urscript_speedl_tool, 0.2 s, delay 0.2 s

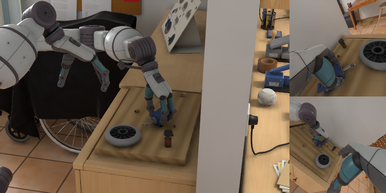R -198 655 1410, 0 100 0, 100 0 -10, 119, tips 21 -14 152, 30 130 154, 6 130 155. L 51 852 1551, 0 100 0, -66 0 75, 40, tips 21 -26 153, 30 -90 155, 6 -81 153. Camera 916, 0 45 90, 100 0 0

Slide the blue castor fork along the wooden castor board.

speedl(in_tool([0.000, 0.000, 0.000, 0.00, 0.00, 0.00]), a=5) # right
rq_move(0) # right
set_thumb([0.000, 0.000, 0.000]) # right
set_index([0.000, 0.000, 0.000]) # right
set_middle([0.000, 0.000, 0.000]) # right
speedl(in_tool([0.000, 0.000, 0.000, 0.00, 0.00, 0.00]), a=5) # left
rq_move(153) # left
set_thumb([-0.001, 0.026, 0.001]) # left
set_index([0.000, -0.019, 0.000]) # left
set_middle([0.000, -0.023, 0.003]) # left
